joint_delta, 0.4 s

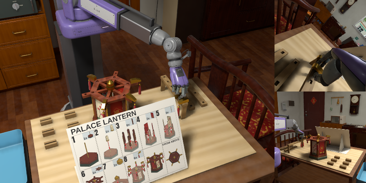R joints -26 84 171 -21 -56 33, 732 287 925, -6 -6 -100, 100 -2 -6, 26, tips 15 27 122, 24 68 123, 6 69 122, -9 31 78, -18 32 70. Torso joints 703. Base. Camera 1630 -281 1803, -72 28 -64, 37 93 -1

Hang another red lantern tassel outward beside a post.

R500500500500500500474t501514499i498485497m498486496r500500500l500501501 B500500500
